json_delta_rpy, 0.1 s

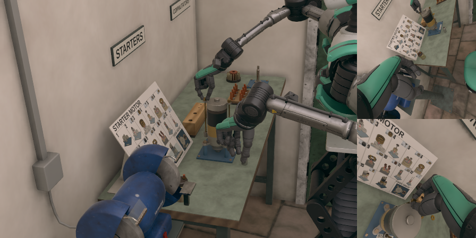R 517 -196 242, 1 1 -100, 99 -15 0, 0, tips 13 36 124, 16 56 125, 7 45 63, -10 43 56, -22 42 51. L 273 370 343, 0 -1 -100, -64 77 -1, 24, tips 15 -27 124, 23 -67 125, 6 -66 125, -10 -41 66, -21 -39 60. Base. Camera 74 1404 956, 29 -85 -44, -95 -30 -5

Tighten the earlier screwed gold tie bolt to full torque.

{"right": {"position": {"x": 0.3, "y": 0.1, "z": 0.0}, "rotation": {"roll": -0.2, "pitch": -0.1, "yaw": -3.1}}, "left": {"grip": 0.26}}
